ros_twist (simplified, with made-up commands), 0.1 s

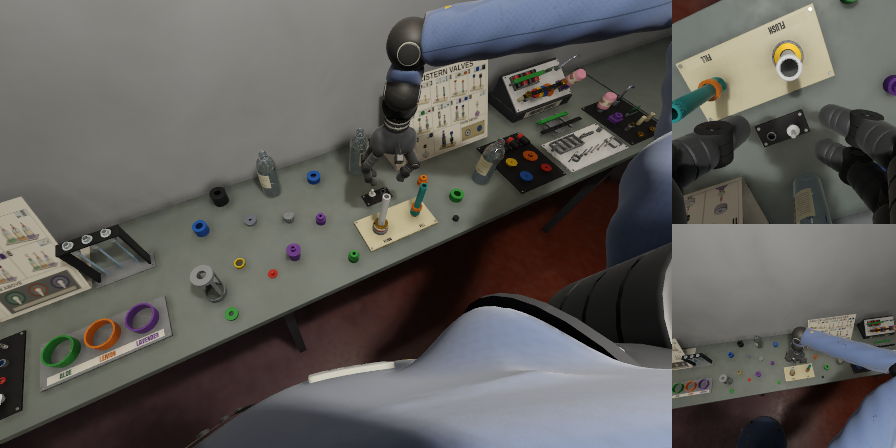R 634 -378 214, 0 -1 -100, 35 94 -1, 53, tips 0 -39 177, 15 37 178, -15 37 178. Base. Head -21 57. Camera 122 -34 893, 51 -19 -84, -36 -93 0

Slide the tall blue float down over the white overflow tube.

twist: {linear: {x: 0.076, y: 0.256, z: -0.048}, angular: {x: 0.00, y: 0.00, z: 0.00}}
gripper: {position: 0.053}
thumb: {thumb_x: 0.000, thumb_y: 0.000, thumb_z: 0.000}
index: {index_x: 0.000, index_y: 0.000, index_z: 0.000}
middle: {middle_x: 0.000, middle_y: 0.000, middle_z: 0.000}
cmd_vel: {linear: {x: 0.000, y: 0.000}, angular: {z: 0.00}}
head: {pan: 0.00, tilt: 0.00}
